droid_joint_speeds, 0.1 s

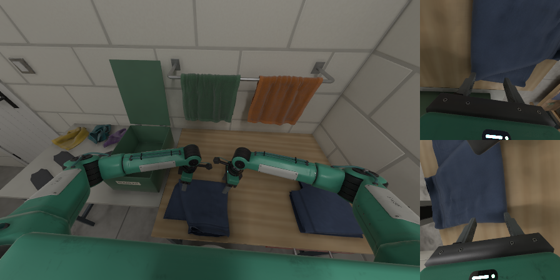R joints 57 32 -86 105 70 -71 -18, 465 -46 880, -11 26 -96, 99 0 -12, 65. L joints 55 33 -84 105 60 -99 -19, 465 155 877, -12 23 -97, -99 1 12, 65. Torso joints 764. Base. Camera 136 5 1555, 68 5 -73, 7 -100 0

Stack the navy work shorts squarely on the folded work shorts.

[0.01, -0.05, 0.02, -0.18, 0.05, 0.02, -0.13, 0.41, 0.04, -0.07, 0.00, -0.22, 0.01, -0.01, -0.12, 0.41, 0.000, 0.000, 0.000, 0.00]
